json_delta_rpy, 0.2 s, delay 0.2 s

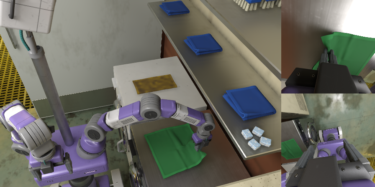R 363 9 1302, 0 0 -100, 0 -100 0, 94. L 188 686 927, 0 -4 -100, 11 -99 4, 8. Camera 835 198 2091, -69 17 -70, 25 97 0

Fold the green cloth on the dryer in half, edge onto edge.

{"left": {"position": {"x": 4.5, "y": -36.7, "z": 8.0}, "grip": 0.08}}
